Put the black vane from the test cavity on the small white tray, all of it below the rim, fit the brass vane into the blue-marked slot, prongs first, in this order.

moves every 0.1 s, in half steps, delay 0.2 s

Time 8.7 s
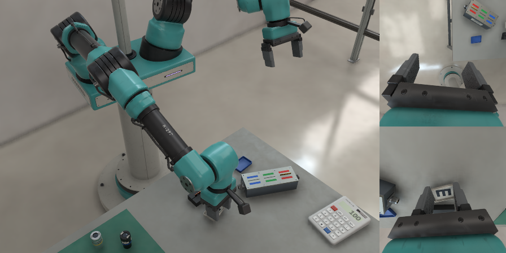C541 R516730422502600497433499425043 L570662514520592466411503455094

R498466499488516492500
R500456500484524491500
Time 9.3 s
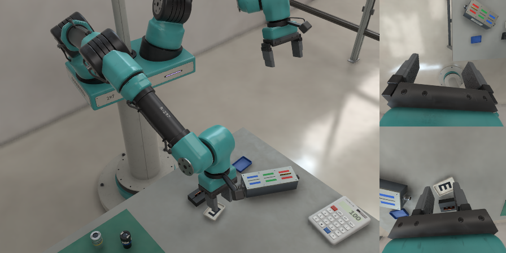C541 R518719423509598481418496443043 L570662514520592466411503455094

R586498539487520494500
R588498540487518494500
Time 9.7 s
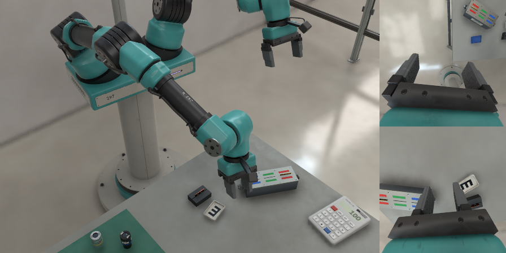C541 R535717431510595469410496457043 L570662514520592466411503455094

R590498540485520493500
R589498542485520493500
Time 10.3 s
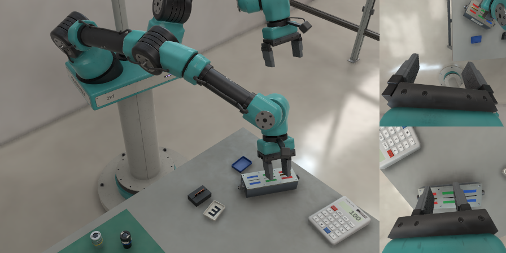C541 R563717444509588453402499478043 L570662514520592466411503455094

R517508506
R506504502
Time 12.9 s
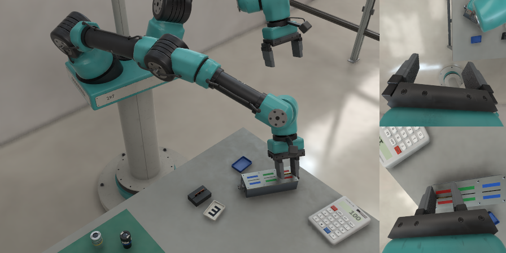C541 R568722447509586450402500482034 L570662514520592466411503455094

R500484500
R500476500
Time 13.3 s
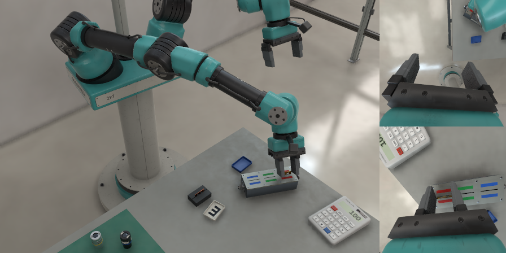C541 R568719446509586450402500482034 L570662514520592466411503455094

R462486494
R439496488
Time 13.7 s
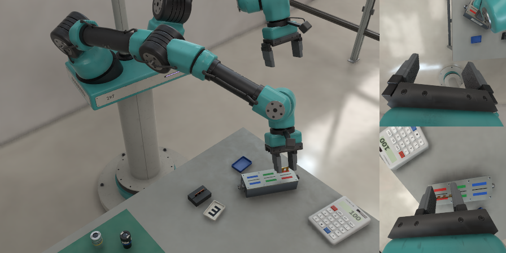C541 R562714445509586450402500482034 L570662514520592466411503455094

R428502489
R448502491
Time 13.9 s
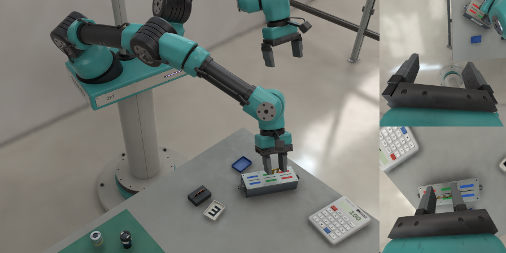C541 R553715444509586451402500482034 L570662514520592466411503455094

R468502494
R486500498
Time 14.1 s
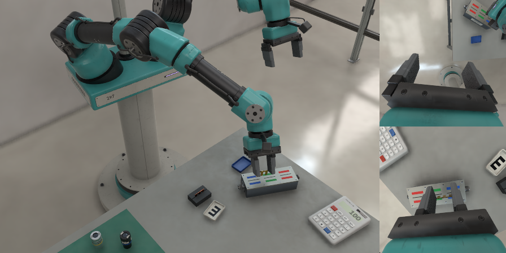C541 R546715443509587451402500482034 L570662514520592466411503455094

hold
hold
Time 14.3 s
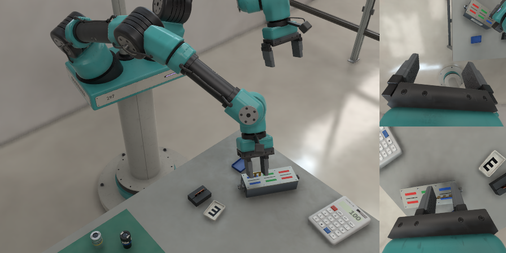C541 R543715442509587451402500482034 L570662514520592466411503455094

hold
R500506500501500498500
R500514500499500496500
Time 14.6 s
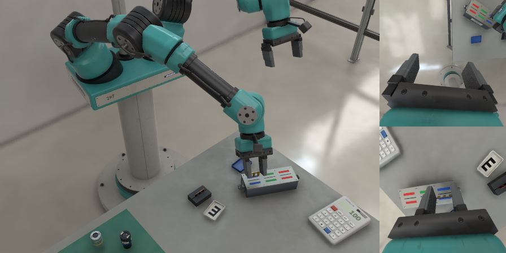C541 R543715442509587451402500482034 L570662514520592466411503455094

R500514500499500496500
R500512500
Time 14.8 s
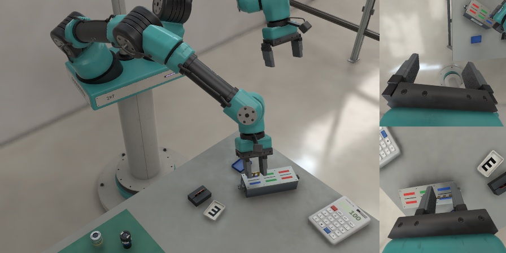C541 R543716442510587451402501482034 L570662514520592466411503455094

hold
R500504500
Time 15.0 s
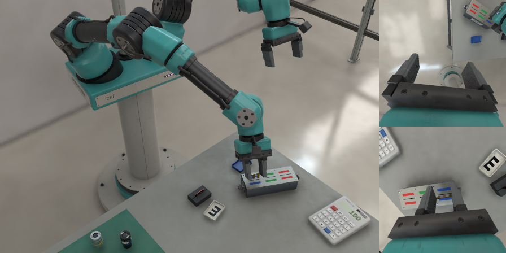C541 R543717442511586451402502482034 L570662514520592466411503455094

R501504498
hold
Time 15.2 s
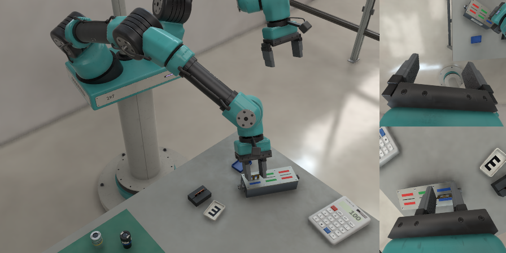C541 R543718442511586451402502482034 L570662514520592466411503455094

R500506500499500502500
R500508500
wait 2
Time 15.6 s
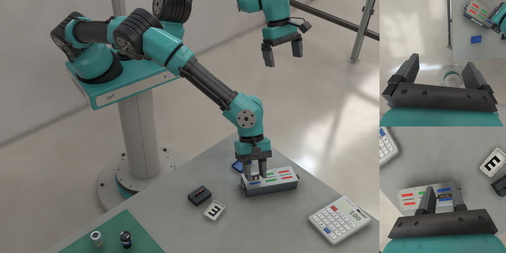C541 R543718442510586450402501482034 L570662514520592466411503455094

R501506498
R501506498501500503500
hold
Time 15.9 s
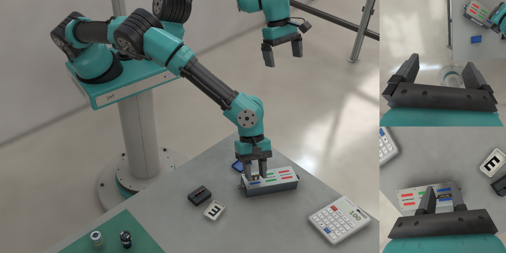C541 R543718442510586451402501482034 L570662514520592466411503455094

R501506498
hold
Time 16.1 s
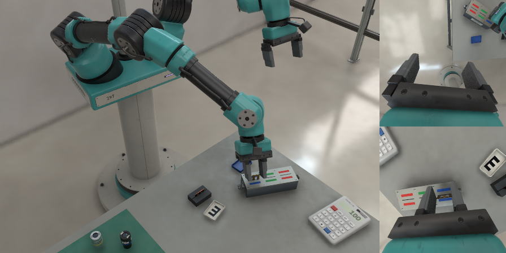C541 R544718442509587451402500482034 L570662514520592466411503455094

R503506499
hold
R500508500
hold
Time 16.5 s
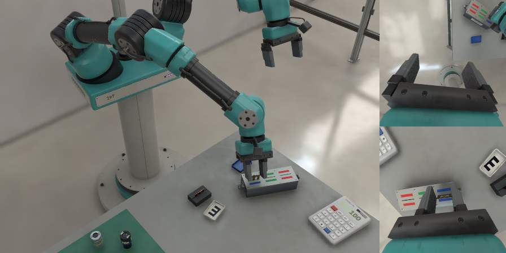C541 R544718442509587451402499482034 L570662514520592466411503455094

hold
R500510500
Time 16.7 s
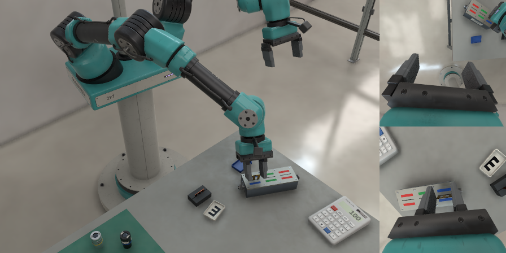C541 R544718442509587451402500482034 L570662514520592466411503455094

R501512498
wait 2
R500504500499500497500
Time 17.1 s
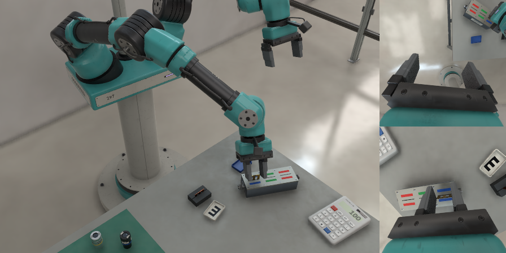C541 R544718442509587451402499482034 L570662514520592466411503455094

R501498498499500496500
R501498498
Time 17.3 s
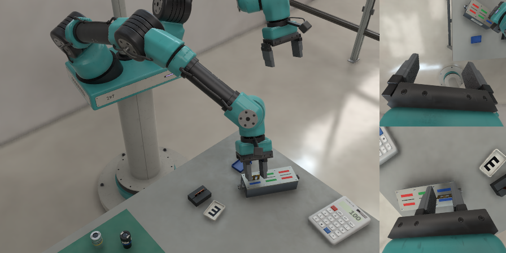C541 R544718442509587451402499482034 L570662514520592466411503455094

R498498499501500498500
R498500499501500498500
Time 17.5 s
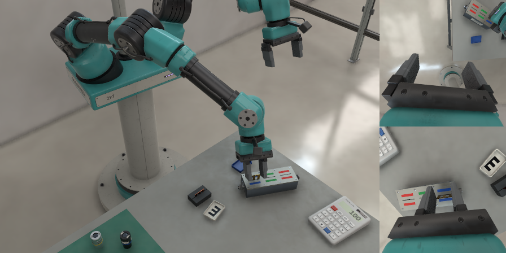C541 R544718442510586451402501482034 L570662514520592466411503455094

hold
R500502500
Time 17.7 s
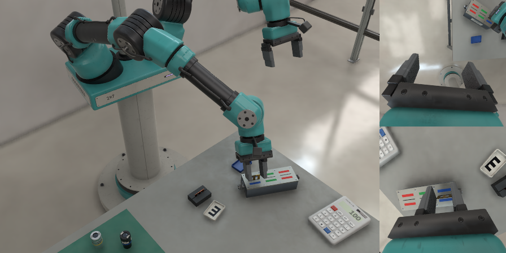C541 R544717442511586451402502482034 L570662514520592466411503455094

R502502501
R500502500
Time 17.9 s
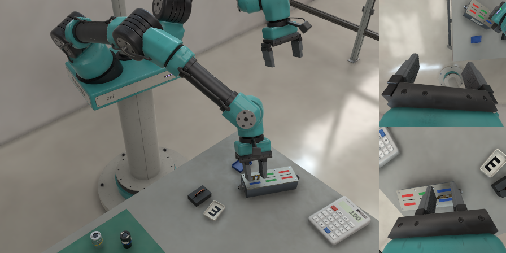C541 R544718442511586451402502482034 L570662514520592466411503455094

R500502500
R500504500499500502500
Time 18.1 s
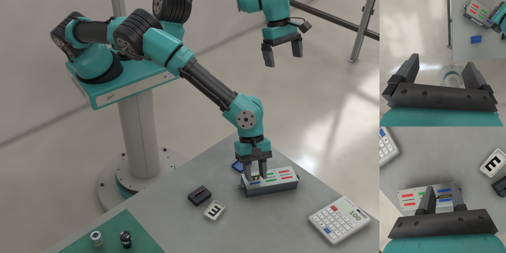C541 R544718442511587451402502482034 L570662514520592466411503455094

R500504500
R500502500499500502500
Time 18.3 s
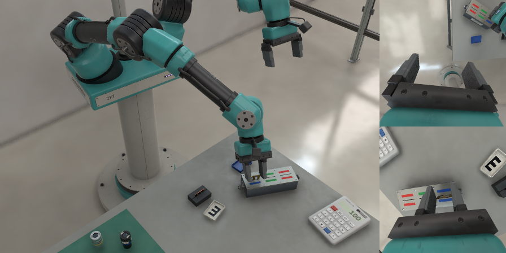C541 R544718442511587451402502482034 L570662514520592466411503455094

hold
hold
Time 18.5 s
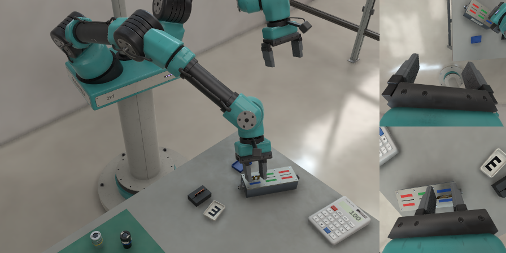C541 R544719442510586451402501482034 L570662514520592466411503455094

hold
R500504500
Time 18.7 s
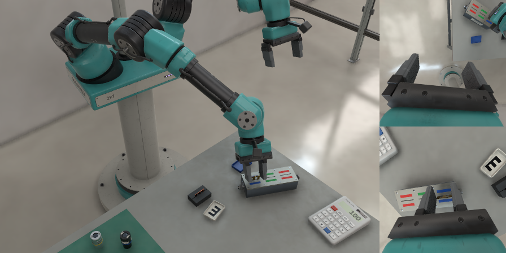C541 R544719442510586451402501482034 L570662514520592466411503455094

R500510500
R500514500499500502500
R500512500
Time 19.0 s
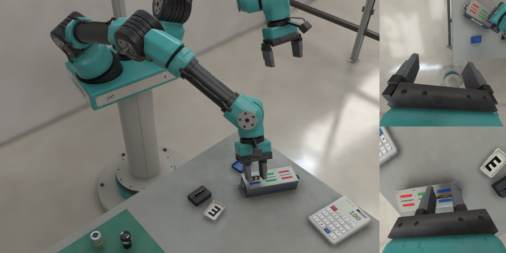C541 R544719442510586451402501482034 L570662514520592466411503455094

R500508500
R500504500500500500510
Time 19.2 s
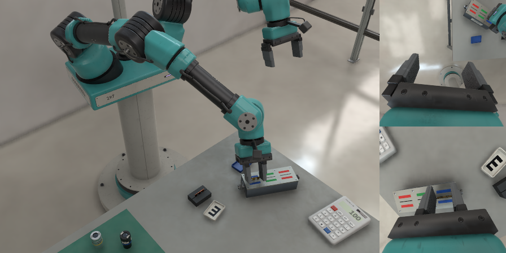C541 R544721442509586450402500482034 L570662514520592466411503455094

hold
R500502500
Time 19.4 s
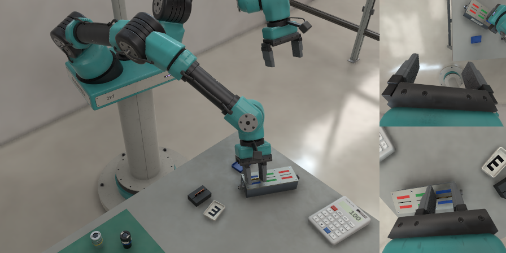C541 R544721442509586450402500482034 L570662514520592466411503455094

hold
hold
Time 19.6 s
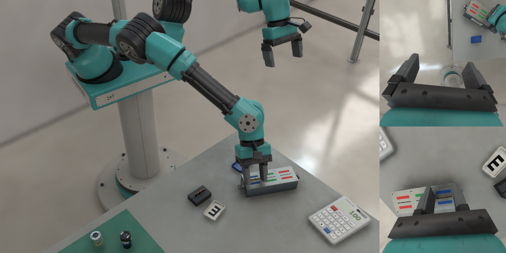C541 R544721442509586450402500482044 L570662514520592466411503455094

hold
R500492500
R499480502500500500526
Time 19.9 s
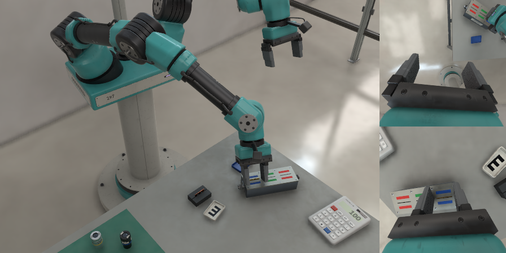C541 R544722442509586450402500482044 L570662514520592466411503455094

R500462506
R498448512
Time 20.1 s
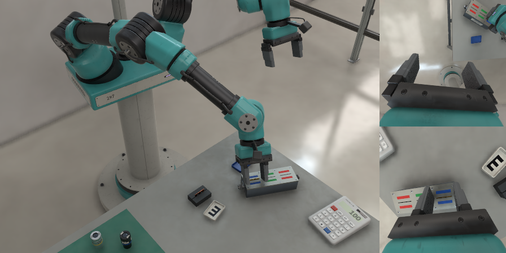C541 R544720442509586450402500482048 L570662514520592466411503455094

R496434526
R493428540
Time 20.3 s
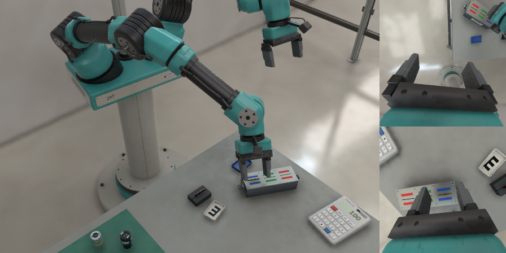C541 R543714443509586450402500482066 L570662514520592466411503455094

R493432540
R494446532
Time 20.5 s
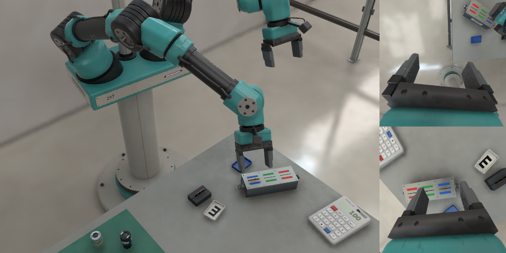C541 R543706447509586450402500482070 L570662514520592466411503455094

R494462523
R496478513
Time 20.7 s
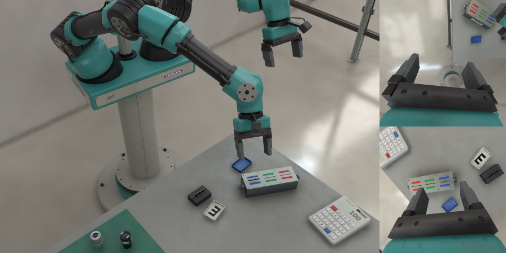C541 R542700451509586450402500481070 L570662514520592466411503455094

R500490506
hold
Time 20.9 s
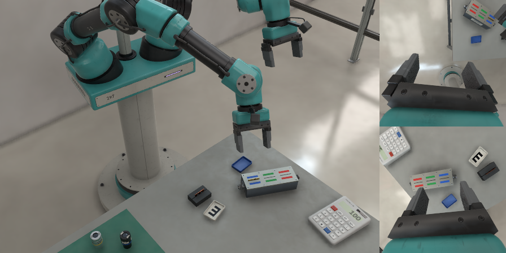C541 R541697452509586450402500482070 L570662514520592466411503455094

R500500500
hold
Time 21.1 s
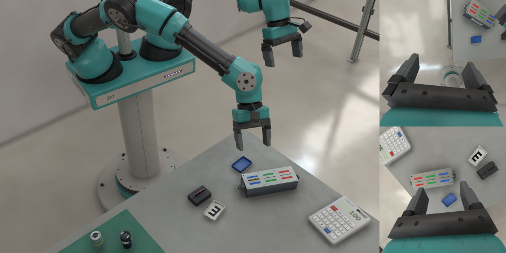C541 R542697453509586450402500482070 L570662514520592466411503455094

hold
hold
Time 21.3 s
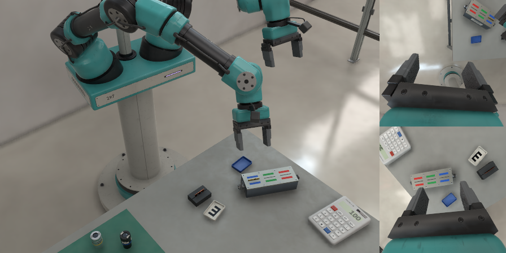C541 R542697453509586450402500482070 L570662514520592466411503455094

hold
hold
